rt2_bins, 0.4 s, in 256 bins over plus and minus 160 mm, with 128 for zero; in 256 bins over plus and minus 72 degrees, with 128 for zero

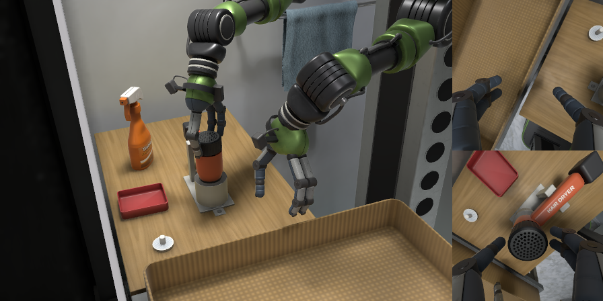R 521 108 160, -4 -4 -100, -71 -71 5, 72, tips 0 -45 146, 12 44 147, -12 43 147. L 463 329 133, 25 23 -94, 29 -95 -15, 83, tips 0 51 146, 12 -50 146, -12 -50 146. Base. Camera 805 982 677, -30 -81 -51, -93 38 -5

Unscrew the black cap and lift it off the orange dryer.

0 128 128 128 128 128 128 129 128 131 128 128 124 128 128 124 128 128 128 128 128 128 128 86 128 128 128 128 128 128 128 128 128 128 128 128
